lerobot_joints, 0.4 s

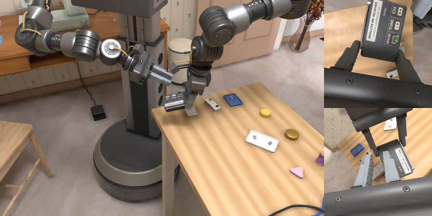R joints 53 -10 -83 89 -36 -11 -115, 295 318 187, -25 87 -42, 97 19 -17, 20. L joints 71 80 -90 133 -69 -5 -109, 297 394 130, -4 -23 -97, -92 -36 12, 64. Torso joints 808. Camera 1016 612 714, -70 -31 -64, -40 92 0
{"right_j1.pos": 52.8, "right_j2.pos": -10.1, "right_j3.pos": -83.2, "right_j4.pos": 88.6, "right_j5.pos": -36.3, "right_j6.pos": -10.9, "right_j7.pos": -115.3, "right_grip.pos": 18, "left_j1.pos": 70.8, "left_j2.pos": 80.4, "left_j3.pos": -90.3, "left_j4.pos": 132.9, "left_j5.pos": -69.2, "left_j6.pos": -5.1, "left_j7.pos": -108.5, "left_grip.pos": 58, "t1.pos": 808.4}

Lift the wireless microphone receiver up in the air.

{"right_j1.pos": 52.4, "right_j2.pos": -12.0, "right_j3.pos": -84.3, "right_j4.pos": 85.4, "right_j5.pos": -35.7, "right_j6.pos": -9.2, "right_j7.pos": -117.5, "right_grip.pos": 18, "left_j1.pos": 74.7, "left_j2.pos": 78.4, "left_j3.pos": -93.5, "left_j4.pos": 133.6, "left_j5.pos": -71.6, "left_j6.pos": -2.2, "left_j7.pos": -113.7, "left_grip.pos": 49, "t1.pos": 808.2}
